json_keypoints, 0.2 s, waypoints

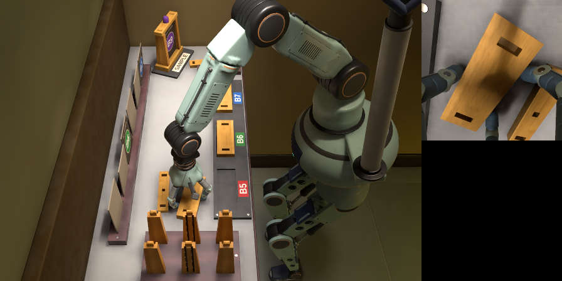R 410 221 21, 0 0 -100, 98 -20 0, 75, tips 0 -46 147, 39 23 147, -39 23 147. Base. Camera 336 952 1095, 0 -66 -75, -100 0 -1
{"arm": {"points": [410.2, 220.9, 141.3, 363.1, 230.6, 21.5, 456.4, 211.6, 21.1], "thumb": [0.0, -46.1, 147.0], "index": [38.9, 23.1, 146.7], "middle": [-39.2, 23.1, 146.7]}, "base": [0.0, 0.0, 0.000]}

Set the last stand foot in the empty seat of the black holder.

{"arm": {"points": [410.0, 220.5, 148.3, 373.6, 228.0, 28.4, 446.1, 214.2, 28.3], "thumb": [0.0, -36.1, 145.0], "index": [30.2, 16.5, 145.0], "middle": [-30.5, 16.6, 145.0]}, "base": [-0.5, 0.1, 0.000]}
